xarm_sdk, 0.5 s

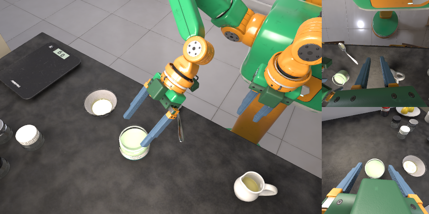R 434 -262 91, 63 -28 -73, -44 -90 -4, 80. L 275 -52 133, -6 -11 -99, -12 99 -10, 28. Camera 651 -68 577, -50 -30 -81, -55 84 3
right.set_servo_cartesian([434.0, -261.7, 91.1, -177.0, -43.0, -28.1])
right.set_gripper_position(850)
left.set_servo_cartesian([274.8, -52.3, 132.8, -174.2, -4.2, -173.5])
left.set_gripper_position(302)

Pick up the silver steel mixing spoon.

right.set_servo_cartesian([411.1, -256.7, 95.8, -169.5, -37.0, -51.4])
left.set_servo_cartesian([277.1, -57.4, 131.7, -162.3, -15.1, -160.7])
